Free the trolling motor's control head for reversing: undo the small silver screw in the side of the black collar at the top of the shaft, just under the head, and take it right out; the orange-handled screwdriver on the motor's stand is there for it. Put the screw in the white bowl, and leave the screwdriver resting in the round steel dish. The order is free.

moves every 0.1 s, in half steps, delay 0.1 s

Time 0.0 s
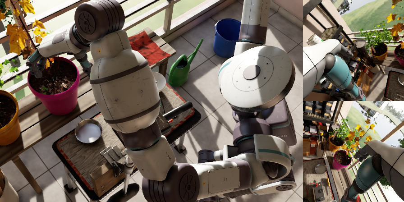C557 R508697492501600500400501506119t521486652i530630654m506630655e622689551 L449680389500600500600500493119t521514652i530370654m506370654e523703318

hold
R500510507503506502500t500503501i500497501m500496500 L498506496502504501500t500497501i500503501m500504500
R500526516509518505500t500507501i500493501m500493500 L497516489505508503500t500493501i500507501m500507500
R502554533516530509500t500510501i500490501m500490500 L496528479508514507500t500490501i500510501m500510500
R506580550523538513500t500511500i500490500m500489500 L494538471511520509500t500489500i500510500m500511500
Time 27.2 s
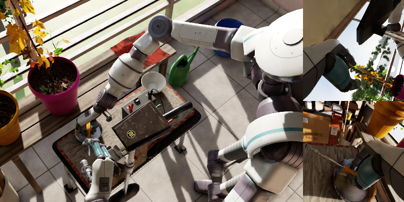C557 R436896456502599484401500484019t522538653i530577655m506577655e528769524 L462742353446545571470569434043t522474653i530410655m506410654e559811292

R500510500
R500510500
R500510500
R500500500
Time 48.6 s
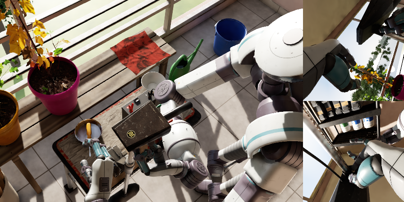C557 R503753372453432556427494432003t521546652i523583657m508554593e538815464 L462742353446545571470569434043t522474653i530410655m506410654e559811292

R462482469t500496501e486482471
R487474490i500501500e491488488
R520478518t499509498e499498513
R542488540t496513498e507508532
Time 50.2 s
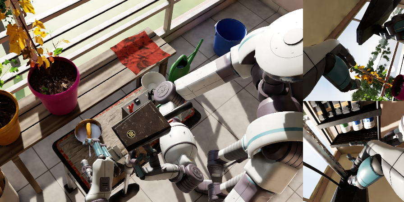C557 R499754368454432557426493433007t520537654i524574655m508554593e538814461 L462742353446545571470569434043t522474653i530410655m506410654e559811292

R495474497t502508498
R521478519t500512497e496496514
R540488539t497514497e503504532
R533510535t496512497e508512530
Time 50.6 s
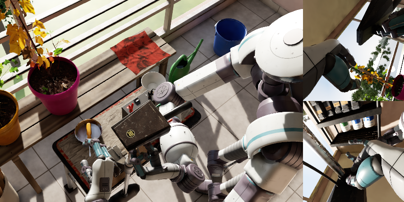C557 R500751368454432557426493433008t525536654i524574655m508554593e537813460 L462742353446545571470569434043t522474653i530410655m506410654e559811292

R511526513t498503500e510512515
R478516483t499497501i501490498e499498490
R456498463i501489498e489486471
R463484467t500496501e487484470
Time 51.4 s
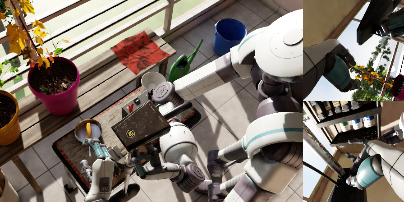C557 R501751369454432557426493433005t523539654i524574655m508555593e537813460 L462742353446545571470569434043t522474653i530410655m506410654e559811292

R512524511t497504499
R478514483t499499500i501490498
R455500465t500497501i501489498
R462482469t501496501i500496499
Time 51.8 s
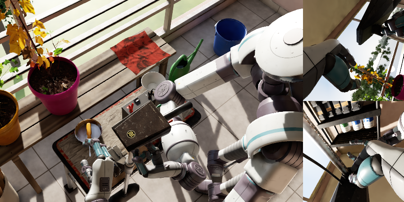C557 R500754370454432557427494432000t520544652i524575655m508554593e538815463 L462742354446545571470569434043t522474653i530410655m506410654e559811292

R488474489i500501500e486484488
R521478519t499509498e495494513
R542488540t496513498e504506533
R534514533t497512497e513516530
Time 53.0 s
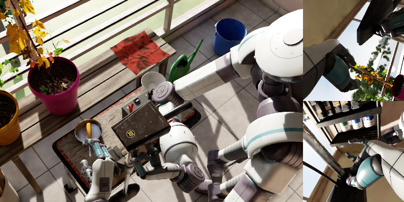C557 R501751369454432557426493433005t523539654i524574655m508554593e537813460 L462742353446545571470569434043t522474653i530410655m506410654e559811292

R513524514e509510517
R488520493t499500500i501490498e501502498
R474508481t500497501i501488498e497496485
R479500484e495494485
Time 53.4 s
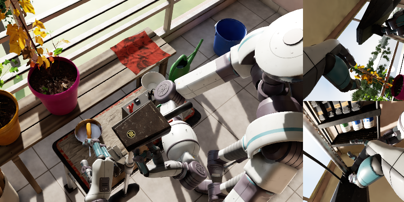C557 R502754371454432557427494432000t521545652i524576655m508554593e538815463 L462742353446545571470569434043t522474653i530410655m506410654e559811292

R492500493t501497501i500499500
Ri500502500
hold
R498500499
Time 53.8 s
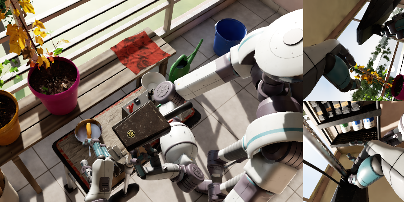C557 R500754369454432557427493432002t521541653i524573655m508554593e537814461 L462742353446545571470569434043t522474653i530410655m506410654e559811292

R487498490
R479492484t502500500
R485480487
R495472497t501506498
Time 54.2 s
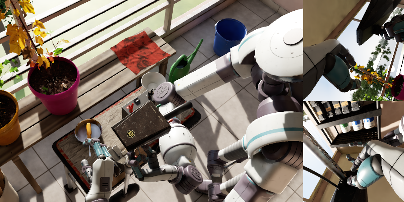C557 R498754367454432557426493433010t522534655i524574655m508554593e537814460 L462742353446545571470569434043t522474653i530410655m506410654e559811292

R521478519t499511497e496496514
R542488540t495513497e504504533
R533510535t495511497e510512531
R511526513t497503500e510512515
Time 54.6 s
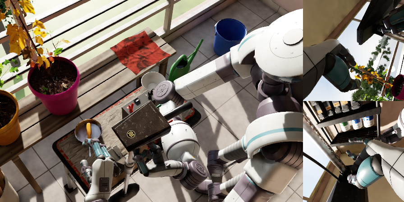C557 R503751371453432557427494432003t523544652i523581656m508554593e537813461 L462742353446545571470569434043t522474653i530410655m506410654e559811292

R478518483t499498501i501490498e499498490
R456500463t500496501i501489498e489486471
R462482469i500496499e486482471
R488474489i500500501
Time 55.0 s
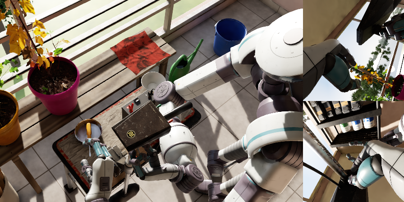C557 R498754368454432557426493433008t521536654i524573654m508554593e537813461 L462742354446545571470569434043t522474653i530410655m506410654e559811292

R522478517t499509499i500502501
R542490540t496513498
R534512533t497512498
R512524511t498504499i500499499e505508515
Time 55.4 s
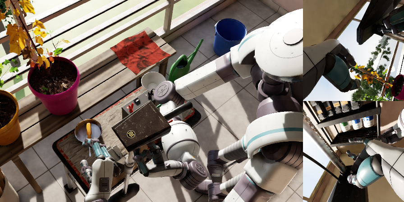C557 R503751371453432557427494432004t522543653i523581657m508554593e538814462 L462742353446545571470569434043t522474653i530410655m506410654e559811292

R478516483t499499500i501490497e494494490
R455502465t500497501i501489497e486484471
R464482470t500496501i500496499
R488474489t501501500i500500501
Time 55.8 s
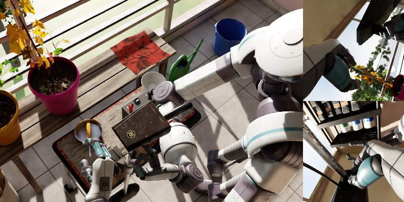C557 R499754368454432557426493433007t521536655i524573654m508554593e537813461 L462742354446545571470569434043t522474653i530410655m506410654e559811292

R520478518t499509498i500502501
R542488540t496512497
R536512534t496511497e510512531
R512524511
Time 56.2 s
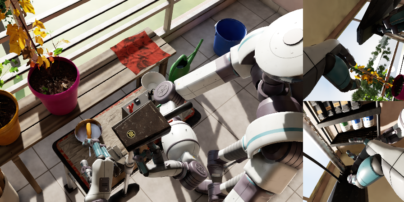C557 R503751371453432557427494432004t523543653i523581656m508554593e538814462 L462742353446545571470569434043t522474653i530410655m506410654e559811292

R478516483t499499501i501490498
R454502464t501497501i501488497
R462482469i500495499
R490474490i500501500e487484486
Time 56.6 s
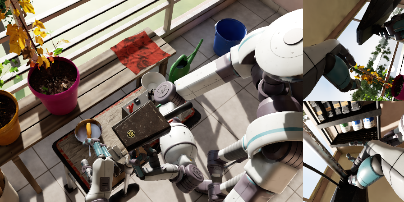C557 R499754368454432557426493433004t521540654i524574655m508554593e538814460 L462742354446545571470569434043t522474653i530410655m506410654e559811292

R522478517t499509498e493494512
R542488540t496513498e505506531
R534514533t497511497e513516530
R511524513t497504499e510512515
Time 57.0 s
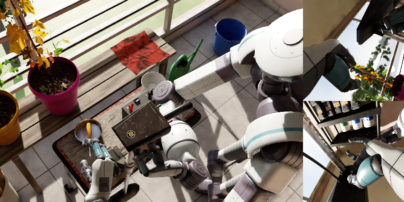C557 R503751371453432557427494432004t523544653i523581656m508554593e537813462 L462742353446545571470569434043t522474653i530410655m506410654e559811292

R478516483t499499500i501490498e499498490
R455500465t500497501i501488498e489486471
R462482469t501496501i501496499e486482471
R488474489i500501500e489488487
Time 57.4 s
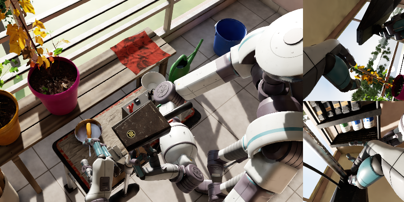C557 R499754368454432557426493433007t521536654i524573655m508554593e537813460 L462742354446545571470569434043t522474653i530410655m506410654e559811292

R521478516t499509498e498498511
R542490540t496513498e508510530
R534514533t497512498e513516530
R513526514i500499500e509512517
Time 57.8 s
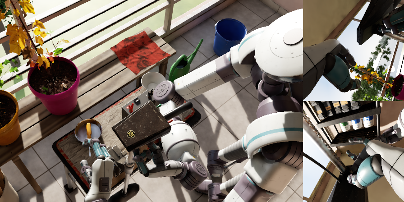C557 R503751371453432557427494432004t523543653i523581656m508554593e537813461 L462742353446545571470569434043t522474653i530410655m506410654e559811292

R489518491t499500500i501490499e502502497
R476508482t500497501i501488498e497496485
R479500484t501496501e495494485
Ri500500499
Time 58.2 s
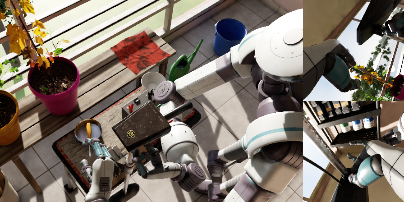C557 R501754369454432557427493432000t521544653i524573655m508554593e538814462 L462742354446545571470569434043t522474653i530410655m506410654e559811292

Ri500502500
Rt501499500
R497498501i500502501
R489496491
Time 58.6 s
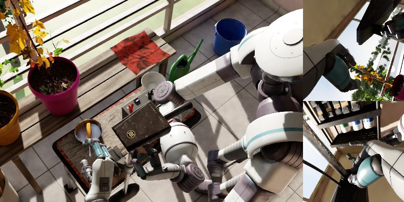C557 R500754369454432557427494432002t521542653i524574655m508554593e537814461 L462742353446545571470569434043t522474653i530410655m506410654e559811292

R479492484
R483482486t501501499
R495472497t500506498
R521478519t498511498e497496512
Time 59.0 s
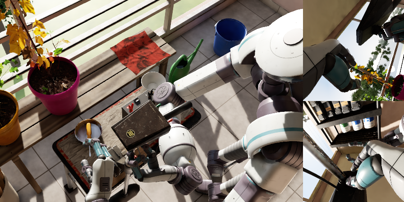C557 R498753367454432557426493433013t525532655i524575655m508554593e537813459 L462742353446545571470569434043t522474653i530410655m506410654e559811292

R543490538t495513497e504504530
R535512532t496512498
R512524511t497503499
R478516483t499499501i501490498
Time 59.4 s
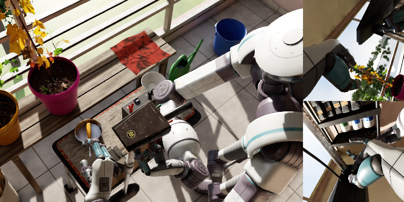C557 R504752372453432556427494432004t521545652i523584657m508554593e538814463 L462742353446545571470569434043t522474653i530410655m506410654e559811292

R456502463t501496501i501488497
R462482469i500495498e485480470
R488474489i500500499e486484488
R520478518t499509498i500502501e497496512
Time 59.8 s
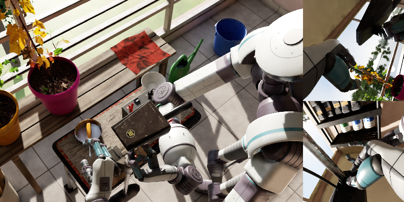C557 R498753367454432557426493433011t525532655i524572654m508555593e537813459 L462742354446545571470569434043t522474653i530410655m506410654e559811292

R542490540t495513497e508508530
R535514532t497511498e511514529
R512524511
R478516483t499500501i501490498
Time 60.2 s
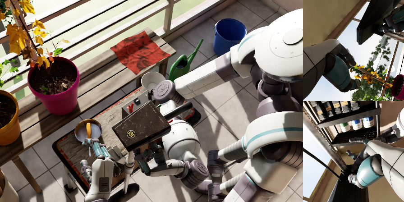C557 R504752371453432556427494432004t521544652i523583657m508555593e538814463 L462742353446545571470569434043t522474653i530410655m506410654e559811292

R456500463t500497501i501489498
R464482470i500496499
R488474489i500501500e488484489
R521478516t498509498e495494513
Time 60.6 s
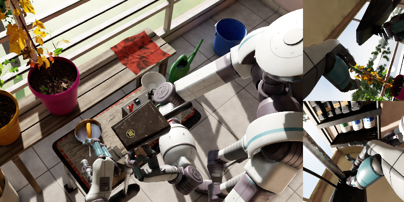C557 R498753367454432557426493433010t524533655i524573655m508554593e537813459 L462742354446545571470569434043t522474653i530410655m506410654e559811292

R543488538t495512497e505506531
R534514533t497511497e511516529
R511524513t497504499e508512514
R477516484t499500500i501490498e499498490
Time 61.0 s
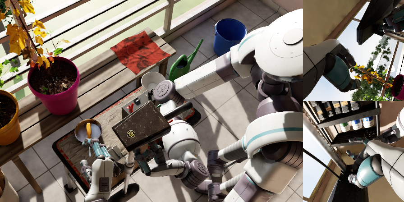C557 R504753371453432556427494432004t521545652i523584657m508555593e538814463 L462742353446545571470569434043t522474653i530410655m506410654e559811292

R455500465t501497501i502489498e489486471
R462482469i500496499e486482471
R488474489t500501500i500501500e491488488
R522476517t499509498e498498511
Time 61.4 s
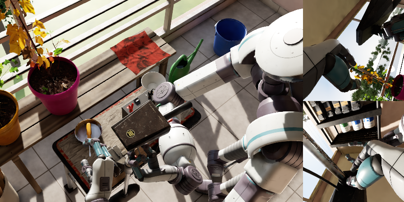C557 R498753367454432557426493433009t523534655i524573655m508554593e537813459 L462742354446545571470569434043t522474653i530410655m506410654e559811292

R543490538t495513497e508510530
R534516533t497511497e513516530
R511524513t497504499e508510514
R477516484t499500500i501490498e499498490
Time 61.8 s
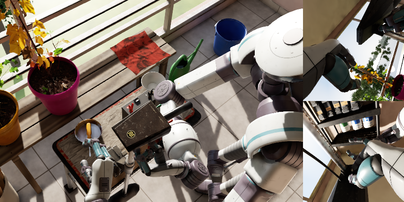C557 R504752371453432556427494432004t521544652i523584657m508555593e538814463 L462742353446545571470569434043t522474653i530410655m506410654e559811292

R454502464t501497501i502488498e489488471
R462482469i501495499e486482471
R490474490t500501500i500501500e491488488
R522476517t498508499e498498511
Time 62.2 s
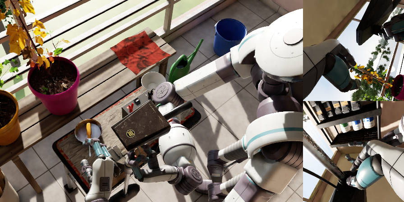C557 R498753367454432557426493433009t523534654i524572655m508554593e537813459 L462742354446545571470569434043t522474653i530410655m506410654e559811292

R542488540t494512498e506510529
R534512533t496511498e513516530
R513524514t496503499e509512517
R488518493t499499500i501490498e501500498
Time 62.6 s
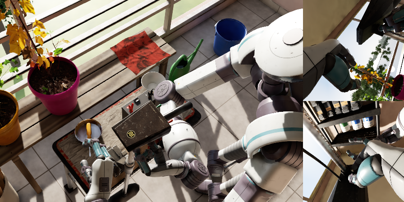C557 R504752371453432556427494432004t521545653i523584656m508555593e538814462 L462742353446545571470569434043t522474653i530410655m506410654e559811292

R474510481t501497501i502488498
R479500484
Ri500499500
Ri499502500
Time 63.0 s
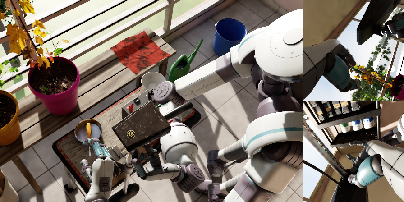C557 R500754369454432557426493433001t521542653i525572654m508554593e538814461 L462742353446545571470569434043t522474653i530410655m506410654e559811292

Rt500499500
R498498499
R487496490
R479492484
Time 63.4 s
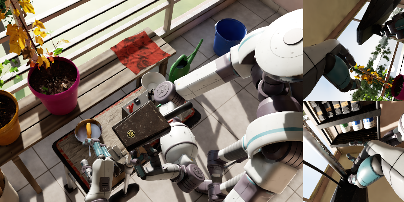C557 R500754369454432557427494432003t521541654i524574655m508554593e538814461 L462742354446545571470569434043t522474653i530410655m506410654e559811292

R485482487
R496472495t500507498
R522478517t498511497e496496511
R543490538t495514497e503504532
